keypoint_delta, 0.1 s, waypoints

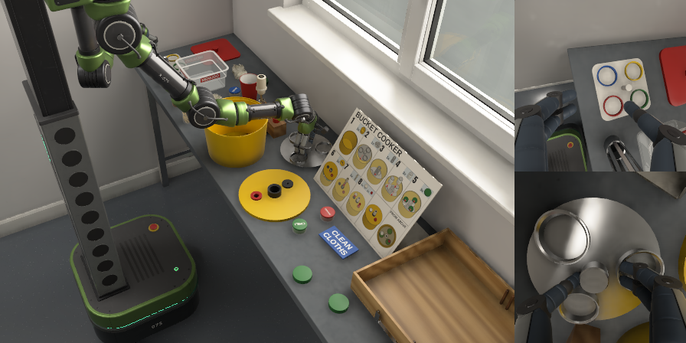R 172 1320 1558, 0 100 0, -53 0 -85, 50, tips 0 -33 145, 12 34 146, -12 34 146. L -497 1238 2124, 9 92 39, 97 -17 19, 67, tips 0 43 145, 12 -41 146, -12 -41 146. Base. Camera 2152, 0 68 73, 100 1 0

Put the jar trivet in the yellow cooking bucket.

R500490499493499490508500513t500535486i500469491m500469491 L500500501495501498504500498t500500500i500500500m500500500 B500500500
